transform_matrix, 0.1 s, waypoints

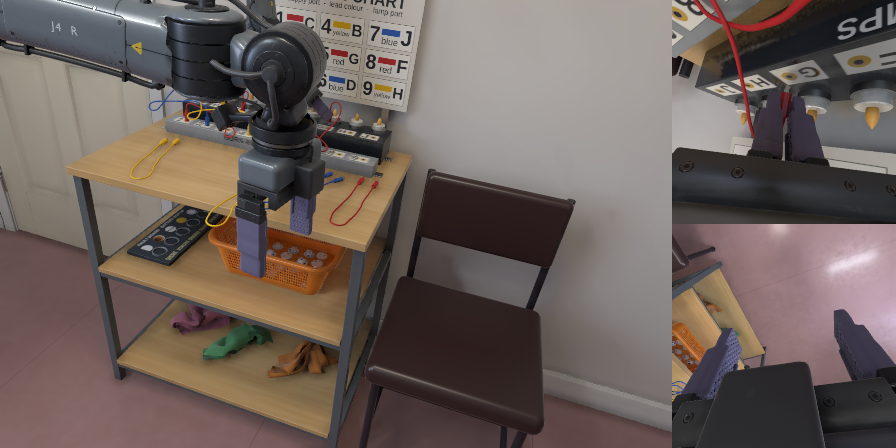R 524 -105 233, 0 0 -100, 0 -100 0, 94. L 195 656 108, 44 55 -71, -80 60 -3, 10. Base. Camera 779 -523 564, -34 78 -52, 89 45 9
right matrix: 1.000 0.000 0.001 0.524 0.000 -1.000 -0.001 -0.105 0.001 0.001 -1.000 0.233; gripper: 0.094
left matrix: -0.414 -0.799 0.436 0.195 -0.581 0.600 0.550 0.656 -0.701 -0.025 -0.713 0.108; gripper: 0.010
base: 0.000 0.000 0.000

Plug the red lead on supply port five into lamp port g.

right matrix: 1.000 0.000 0.000 0.524 0.000 -1.000 -0.001 -0.105 0.000 0.001 -1.000 0.233
left matrix: -0.406 -0.798 0.446 0.195 -0.583 0.601 0.546 0.655 -0.704 -0.038 -0.709 0.100; gripper: 0.000
